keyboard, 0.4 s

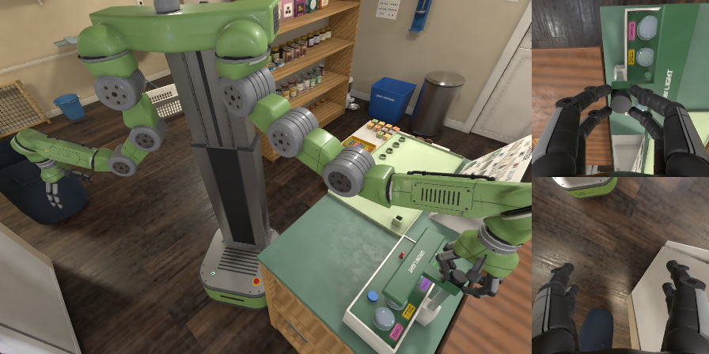R -856 708 720, 0 100 0, -32 0 -95, 126, tips 18 -74 147, 18 74 147, -18 74 147, -18 -74 147. L 394 589 258, 1 100 0, -65 0 76, 24, tips 19 20 146, 18 -20 146, -18 -20 147, -18 21 146. Base. Camera 853, -5 69 72, 100 8 0

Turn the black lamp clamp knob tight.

L> q37
